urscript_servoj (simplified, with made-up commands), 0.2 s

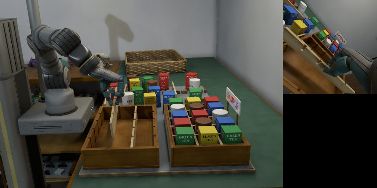R joints 88 41 41 57 10 66 -63, 371 -446 132, 7 -3 -100, 100 -1 7, 0, tips 13 29 104, 14 46 106, 5 37 60. Torso joints 380. Base. Camera 480 -1247 415, -3 95 -31, 100 2 -4
servoj([1.5436, 0.7073, 0.7081, 1.0011, 0.1707, 1.1569, -1.0964])
rq_move(255)
set_thumb([0.013, 0.029, 0.104])
set_index([0.014, 0.046, 0.106])
set_middle([0.005, 0.037, 0.060])
set_torso([0.380])
set_base([0.000, 0.000, 0.0000])

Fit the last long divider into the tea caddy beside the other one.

servoj([1.5385, 0.7364, 0.6876, 0.9735, 0.1640, 1.1336, -1.0829])
rq_move(254)
set_thumb([0.013, 0.031, 0.104])
set_index([0.014, 0.044, 0.106])
